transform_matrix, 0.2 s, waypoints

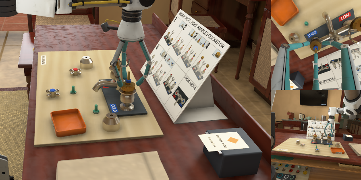R 647 -378 118, 0 0 -100, 88 47 0, 53, tips 0 -33 199, 29 17 199, -28 17 199. Base. Camera 298 -1375 626, 31 83 -45, 94 -33 6
matrix: -0.468 0.884 -0.002 0.647 0.884 0.468 0.001 -0.378 0.001 -0.001 -1.000 0.118; gripper: 0.053; thumb: 0.000 -0.033 0.199; index: 0.029 0.017 0.199; middle: -0.028 0.017 0.199
base: 0.000 0.000 0.000

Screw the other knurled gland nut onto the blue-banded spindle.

matrix: -0.476 0.880 -0.003 0.646 0.880 0.476 0.002 -0.380 0.003 -0.001 -1.000 0.162; gripper: 0.057; thumb: 0.000 -0.037 0.199; index: 0.032 0.019 0.199; middle: -0.031 0.019 0.199
